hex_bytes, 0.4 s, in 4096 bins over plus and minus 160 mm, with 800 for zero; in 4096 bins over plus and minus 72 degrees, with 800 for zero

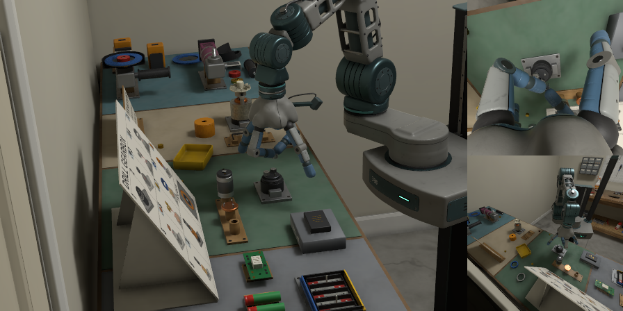R 50 750 1612, 0 100 1, -71 0 -71, 4, tips 0 -11 128, 106 0 152, 0 12 128, -103 0 153. Base. Camera 838, -2 41 91, 100 6 0

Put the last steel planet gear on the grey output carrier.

80780B812800800800FFF8008008007DB800813800800800800800800800800800
